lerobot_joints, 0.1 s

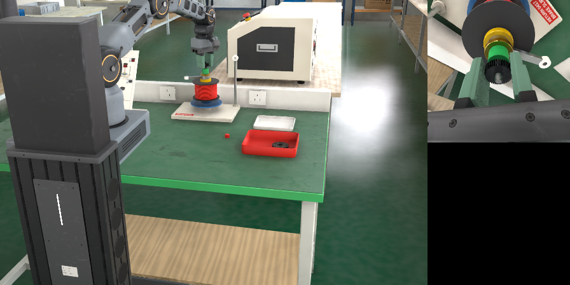R joints 16 56 53 0 70 -67, 645 -170 214, 0 0 -100, -77 63 0, 28. Torso joints 571. Base. Camera -1170 -646 651, 90 22 -38, 23 -97 -2
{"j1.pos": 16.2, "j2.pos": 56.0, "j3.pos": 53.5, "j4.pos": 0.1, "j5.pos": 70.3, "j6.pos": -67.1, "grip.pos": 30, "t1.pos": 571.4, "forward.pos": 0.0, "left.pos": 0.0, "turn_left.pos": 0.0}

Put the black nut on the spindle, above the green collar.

{"j1.pos": 16.2, "j2.pos": 56.1, "j3.pos": 53.6, "j4.pos": 0.1, "j5.pos": 70.1, "j6.pos": -56.4, "grip.pos": 46, "t1.pos": 571.3, "forward.pos": 0.0, "left.pos": 0.0, "turn_left.pos": 0.0}
